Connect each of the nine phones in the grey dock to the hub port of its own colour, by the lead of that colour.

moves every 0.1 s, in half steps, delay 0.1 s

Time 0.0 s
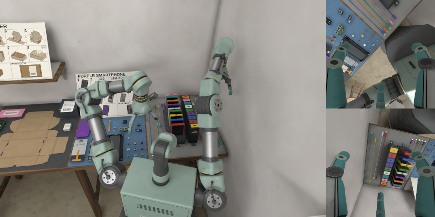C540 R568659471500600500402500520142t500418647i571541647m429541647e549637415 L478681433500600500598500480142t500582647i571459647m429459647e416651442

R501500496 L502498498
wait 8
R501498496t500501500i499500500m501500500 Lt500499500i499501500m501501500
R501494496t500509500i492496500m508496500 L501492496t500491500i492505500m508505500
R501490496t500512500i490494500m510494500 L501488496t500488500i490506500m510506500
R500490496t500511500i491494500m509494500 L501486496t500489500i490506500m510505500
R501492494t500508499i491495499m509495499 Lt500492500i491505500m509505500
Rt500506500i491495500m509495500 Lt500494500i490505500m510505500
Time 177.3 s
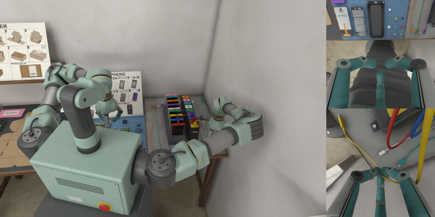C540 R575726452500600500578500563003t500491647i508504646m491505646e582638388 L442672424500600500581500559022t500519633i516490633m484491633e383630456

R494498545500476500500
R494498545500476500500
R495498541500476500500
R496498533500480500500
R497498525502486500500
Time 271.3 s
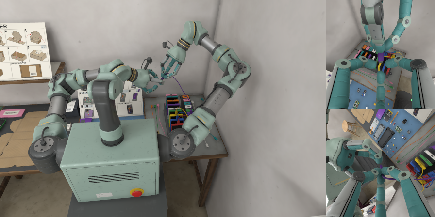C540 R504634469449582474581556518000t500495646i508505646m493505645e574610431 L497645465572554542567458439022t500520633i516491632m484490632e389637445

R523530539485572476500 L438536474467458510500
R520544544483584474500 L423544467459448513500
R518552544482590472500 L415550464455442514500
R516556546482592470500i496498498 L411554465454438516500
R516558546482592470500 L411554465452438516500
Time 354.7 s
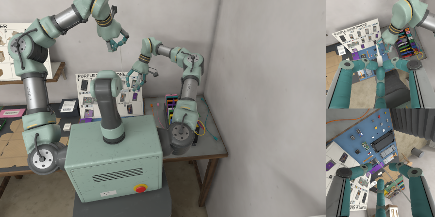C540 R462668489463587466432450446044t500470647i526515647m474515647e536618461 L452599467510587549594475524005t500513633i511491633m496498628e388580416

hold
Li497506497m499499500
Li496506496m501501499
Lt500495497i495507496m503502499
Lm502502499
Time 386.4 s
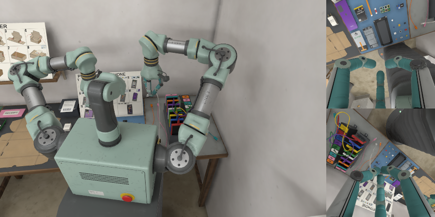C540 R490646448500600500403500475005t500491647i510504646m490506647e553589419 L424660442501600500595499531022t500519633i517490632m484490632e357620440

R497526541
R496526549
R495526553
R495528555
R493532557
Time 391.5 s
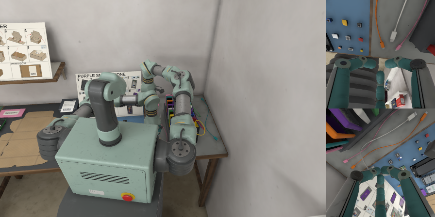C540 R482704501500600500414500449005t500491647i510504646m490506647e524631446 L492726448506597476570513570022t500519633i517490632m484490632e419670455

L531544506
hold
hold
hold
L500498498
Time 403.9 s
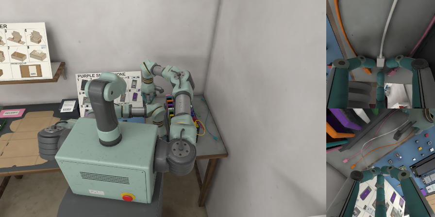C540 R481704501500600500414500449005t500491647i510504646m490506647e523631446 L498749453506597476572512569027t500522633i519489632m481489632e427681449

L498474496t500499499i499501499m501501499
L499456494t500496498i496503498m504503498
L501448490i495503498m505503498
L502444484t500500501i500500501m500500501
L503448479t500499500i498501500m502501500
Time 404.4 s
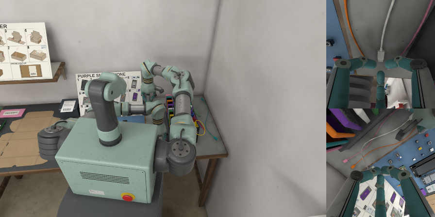C540 R481704501500600500414500449005t500491647i510504646m490506647e523631446 L498743452506597476572512569020t500519631i515491631m485491631e427679451

L503454479t500501501i500500501m500500501
L502464482t500500501i500500501m499499501
L502476486t500500501
hold
hold
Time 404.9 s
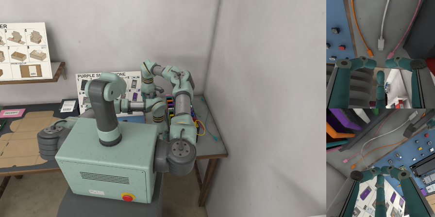C540 R481704501500600500414500449005t500491647i510504646m490506647e523631446 L499736449506597477572512569021t500519633i516491633m484491632e426675452

hold
hold
L497514504
L495532509
L494552515
L494560517500498500500e506538483
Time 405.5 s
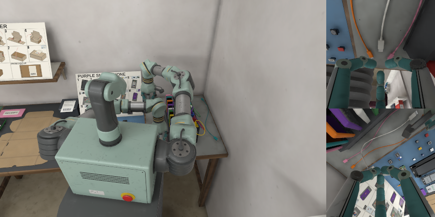C540 R481704501500600500414500449005t500491647i510504646m490506647e523631446 L499738450506597476572512569022t500519633i516491633m483490633e426675452

L496556513
L497544506
L498532502
L498524500502500500500
L498516498
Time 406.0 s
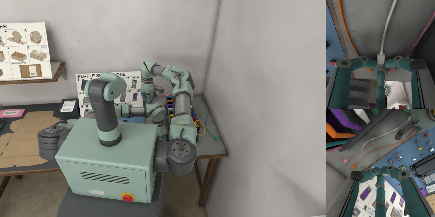C540 R481704501500600500414500449005t500491647i510504646m490506647e523631446 L498748452506597476571513569022t500519633i516491633m483490633e427681449

hold
Li501500500
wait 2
L498498496
L498496496t500497501i497502501m504502500
Lt500496501
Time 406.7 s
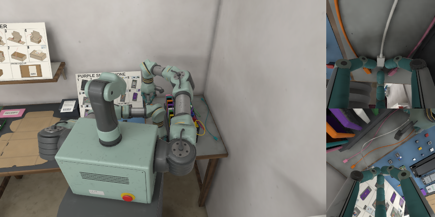C540 R481704501500600500414500449005t500491647i510504646m490506647e523631446 L498749452506597477571512569021t500519632i516491632m483490633e427682449

Lt500496500i496502500m504503500
L498496498t500501500i500500499m504503500
Lt500499499i498502498m501501499
Lt500497497i495504496m503502497
Li495504497
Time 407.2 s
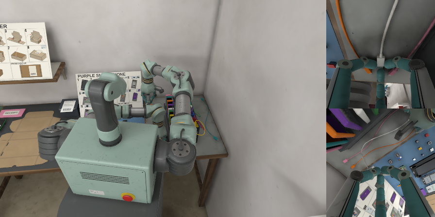C540 R481704501500600500414500449005t500491647i510504646m490506647e523631446 L498749452506597477571512569015t500517633i514491632m488494632e427682449

Lt500496498m503501498
hold
hold
R501494496502494500500 L500494498t500494497i494507496m503502498
R507490493502488502500 L500488498t500493496i492508494m504503497
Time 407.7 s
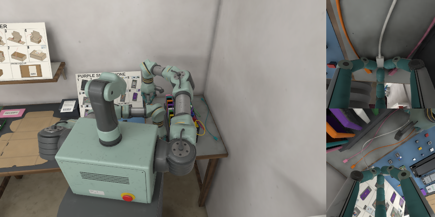C540 R481704501500600500414500449005t500491647i510504646m490506647e523631446 L498749452506597477571512569012t500516633i513490632m491495630e427682449

R515484492504476501500 L500472498
R523478491506466503500 L498456500t500492496i493509494
R527474491509458505500 L494438503500502500500i493510494m502501499
R529472488509452505500 L488426503
R531470488509450505500 L478424505500506500500
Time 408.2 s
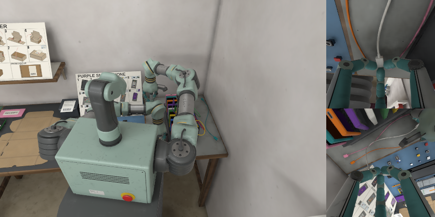C540 R485701501498600503425501434005t500491647i510504646m490506647e529628445 L498742453506597477571512569009t500515633i512490633m494497628e426679451

R533470488509448505500 L470426504502508500500
R533468490509448505500 L462432505502510500500
R531470490509448505500 L458436503502510502500i494511493
R531470490509448505500 L456438504502512502500
R531470490509450505500 L456438504502512502500
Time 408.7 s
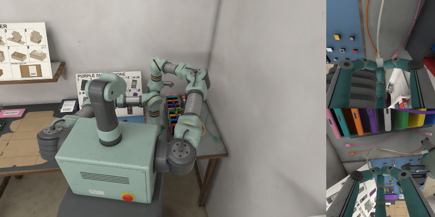C540 R491695499493599507452503412005t500491647i510504646m490506647e540625442 L492729454505597478575511565009t500515633i512490633m494497628e421670455

R533470488509450507500 L458436503502512500500
R531470488511450507500 L458434503502512500500
R531470486513448508500 L462424503502510500500i494512493e469454512
R530470484515448510500 L466412502504510501500e473444511
R530472482518448514500 L470396502504508501500e479434511
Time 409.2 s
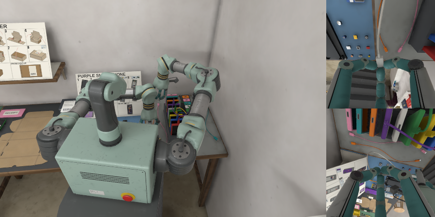C540 R497690498485598511484508402005t500491647i510504646m490506647e550623438 L484717455503598479580510559009t500516633i512490633m494497628e413661458

R528472478520448518500 L474384499504508501500
R527472476523448519500 L476378499502508500500
R527472476523448519500 L476376499502508500500
R526472479523448519500 L476376501502508500500t500492494i495513493m502500499
R526472479523448519500 L476376501502508502500
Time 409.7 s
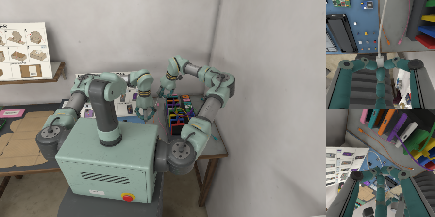C540 R502685494469594516516522404005t500491647i510504646m490506647e564624431 L479695455502598481583509555009t500516633i512490633m494497628e409647460

R526474479523448519500 L478374503504508501500
R526472479523448521500 L484374502508510501500
R526474479523450519500 L490372503512514499500
R524474479521452520500 L499370504518516498500e510400481
R518478484518460516500 L503368508520518498500e513398474
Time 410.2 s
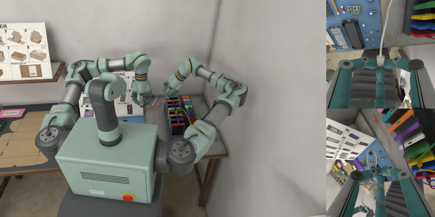C540 R507680491452586516543539419005t500491647i510504646m490506647e575629424 L476671457500599486586507550008t500516633i513491633m496497627e407628458

R513484488513470510500 L505368509522520499500e518398469
R507490493 L507368509524520499500
R501492496504492503500 L507370509524522499500
L507372509526522497500
L507380507526522495500
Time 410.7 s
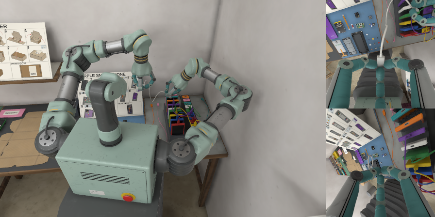C540 R509678489444582513553548430005t500491647i510504646m490506647e579632421 L478646459500600501592499538009t500516633i514492633m496497627e410608452

L509390505525522493500
R495498495500498500500 L511400505525522493500
R491498491500496502500 L513408504527522491500
R488496485502492504500 L513414504527522491500
R483496480503490508500 L513416504527522489500
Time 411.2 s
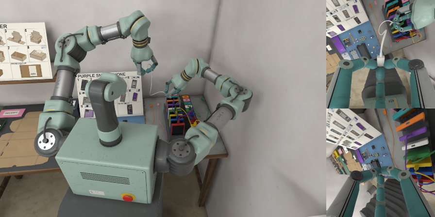C540 R509678489443581513553548431005t500491647i510504646m490506647e579632421 L481626462506598517597490523009t500516633i514492633m496497627e411592444

R479496474505488509500 L512416502527522489500
R476496473505486509500 L512416502527522489500
R476494471505484511500 L510418503527522489500
R476494473505484511500 L511418505527522489500
R476496471503484512500 L511420505527522489500e498480482
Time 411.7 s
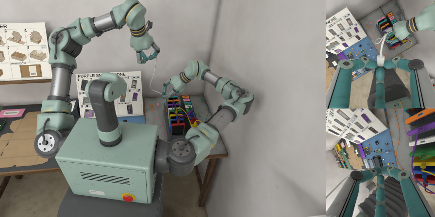C540 R505677484437577510556554437005t500491647i510504646m490506647e581635420 L484611463517593533598480506009t500516633i514492633m496497627e410584438

R474496473505484511500 L508430503523520491500e500486488
R474496473505486511500 L506444501519516494500
R477496475505486509500 L504462500
R481496478503488508500 L502478500508504497500
R486496484503492506500 L500488498504502498500
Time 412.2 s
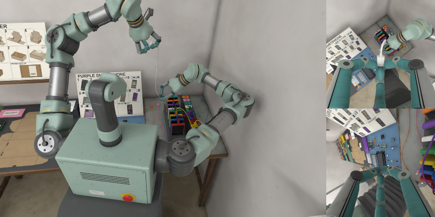C540 R501677479431572506558560444005t500491647i510504646m490506647e582638419 L486599464525587542597476492009t500516633i514492633m496497627e409580434

R491498489500494504500
R493498493
hold
R496498497500500500500
hold
hold
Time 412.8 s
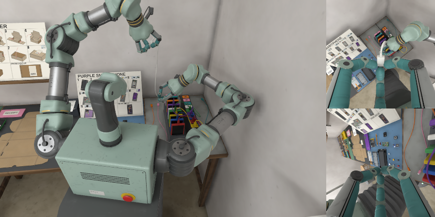C540 R499677478429570504558561447005t500491647i510504646m490506647e583639419 L486598465526586543596475492009t500516633i514492633m496497627e409580434

hold
hold
R498496498 L496498497
L494498497
R496496499
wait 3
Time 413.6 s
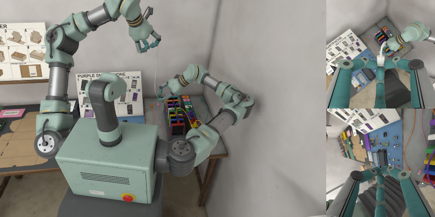C540 R499677478429570504558561447005t500491647i510504646m490506647e582639419 L486598464526586543596475492009t500516633i514492633m496497627e409580434

hold
Rt500498500i499502500m502499499
R498498498t500492500i505505500m496502499
Rt500485500i511508500m490506499
Rt500485500i512508500m489507500
Rm491505500
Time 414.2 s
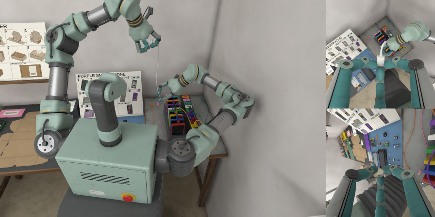C540 R499677478429570504558561447021t500481647i516509646m485509646e582639419 L486598464526586543596475492009t500516633i514492633m496497627e409580434

hold
R498498496m498501500
hold
R498500496
hold
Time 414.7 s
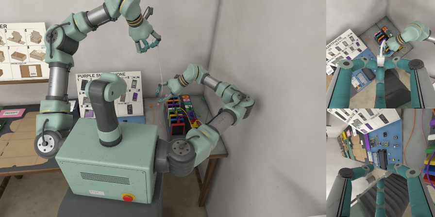C540 R499677478429570504558561447036t500474646i522513647m478513646e582639419 L486598464526586543596475492009t500516633i514492633m496497627e409580434

R498502498
R498504498
R498504498t500496500i504502500m496502500
hold
R504496498i503502500
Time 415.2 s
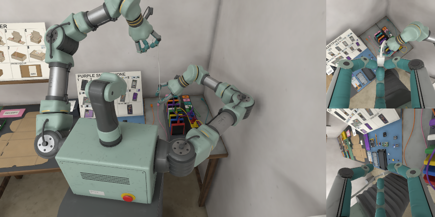C540 R499678478429570504558561447039t500472646i524513647m476514646e582640419 L486598464526586543596475492009t500516633i514492633m496497627e409580434

R512484497
R524470495
R534456496
R538448495
R540446495498502500500
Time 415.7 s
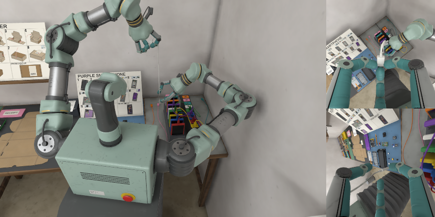C540 R503674478429570504558561447044t500470646i526515647m474515646e584639417 L486598464526586543596475492009t500516633i514492633m496497627e409580434

R538448495492512497500
R532456496479526495500e505462489
R522468495465542490500
R512476497450558488500
R506484499442570487500
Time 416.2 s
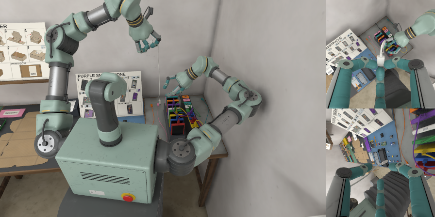C540 R510666477432573505551553432044t500470646i526515647m474515646e586632414 L486598464526586543596475492009t500516633i514492633m496497627e409580434

R504488500438576486500
R502490500435578484500
R502490500434580484500
R502490500434580484500
R504488501434580484500
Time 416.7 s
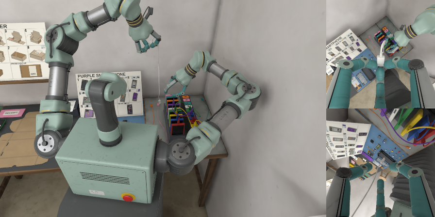C540 R512664478442581505511513402044t500470646i526515647m474515646e583625415 L486598464526586543596475492009t500516633i514492633m496497627e409580434

R504490501435580484500
R504490501435580484500
R502490502435580484500
R502490500434580484500
R500490502434580484500e451470530
